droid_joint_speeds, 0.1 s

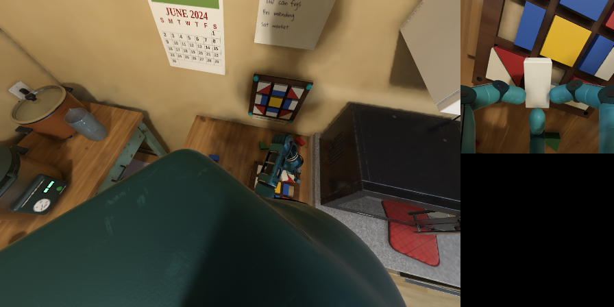R joints -30 16 88 -40 -100 -100, 458 137 89, 0 1 -100, -52 85 1, 25, tips 0 -24 137, 22 12 137, -11 6 131. Torso joints 831. Base. Head 54 62. Camera 68 51 846, 27 37 -89, 81 -59 0

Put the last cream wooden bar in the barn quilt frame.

[0.50, -0.03, -0.23, 0.01, -0.05, 0.45, 0.94, 0.000, 0.000, 0.000, 0.000, 0.000, 0.000, 0.000, 0.000, 0.000, 0.000, 0.000, 0.000, 0.00, 0.00, 0.00]
